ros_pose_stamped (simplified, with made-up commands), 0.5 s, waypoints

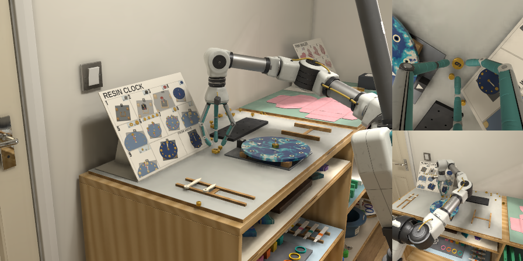R 687 -13 888, 0 0 -100, 99 14 0, 40, tips 0 -26 199, 23 13 199, -23 13 199. Base. Camera -227 1236 1418, 60 -74 -30, -78 -63 0
pose: {position: {x: 0.6870, y: -0.0125, z: 0.8885}, orientation: {x: -0.657, y: -0.754, z: -0.001, w: 0.002}}
gripper: {position: 0.0397}
thumb: {thumb_x: 0.0000, thumb_y: -0.0263, thumb_z: 0.1991}
index: {index_x: 0.0226, index_y: 0.0134, index_z: 0.1992}
middle: {middle_x: -0.0226, middle_y: 0.0132, middle_z: 0.1992}
base: {forward: 0.0000, left: 0.0000, turn_left: 0.000}

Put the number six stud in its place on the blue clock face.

pose: {position: {x: 0.6867, y: -0.0125, z: 0.8856}, orientation: {x: -0.534, y: -0.845, z: -0.002, w: -0.001}}
gripper: {position: 0.0398}
index: {index_x: 0.0226, index_y: 0.0136, index_z: 0.1992}
middle: {middle_x: -0.0226, middle_y: 0.0133, middle_z: 0.1992}
